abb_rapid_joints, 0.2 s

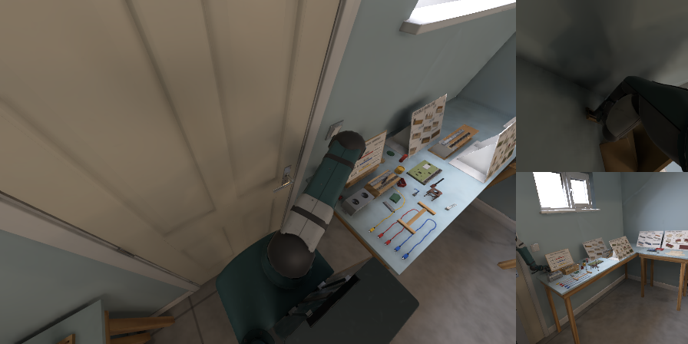R joints 67 67 97 -46 -26, 313 -598 20, -6 -52 -85, 66 -66 36, 0, tips 21 44 80, 17 49 125, 6 44 75. Torso joints 772. Base. Camera 3 133 858, 53 -34 -78, -54 -84 0
MoveAbsJ [67.0,67.0,97.0,-46.0,-25.6], vmax, fine, tool0;
g_MoveTo 0.0;
Set_thumb [20.8,44.1,80.4];
Set_index [17.1,48.5,124.8];
Set_middle [5.8,43.7,74.8];
Set_torso [772.0];
Set_base [0.0,0.0,0.0];

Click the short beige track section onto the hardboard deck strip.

MoveAbsJ [66.7,65.3,99.0,-43.0,-24.9], vmax, fine, tool0;
Set_thumb [21.5,44.6,79.9];
Set_index [18.1,42.5,122.8];
Set_middle [5.8,43.7,74.7];
